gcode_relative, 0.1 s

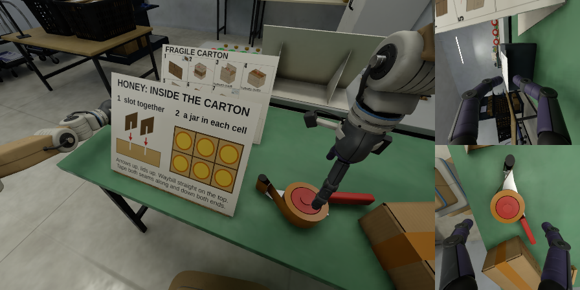R 362 -179 163, 0 0 -100, 91 -41 0, 126, tips 0 -71 146, 0 72 147. L 683 448 79, 95 -26 -17, -17 4 -98, 17, tips 0 18 145, 0 -16 145. Base. Camera 114 15 485, 68 11 -72, 16 -99 0

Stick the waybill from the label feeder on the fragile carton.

T1 G91 G1 X0.0 Y0.0 Z0.0 A0.0 B0.0 C0.0 S125.9
T2 G91 G1 X6.4 Y-1.6 Z-0.3 A0.0 B0.0 C0.0 S1.5
T2 M100 (thumb) 0.0 -9.6 -2.8
T2 M100 (index) 0.0 12.3 -5.1
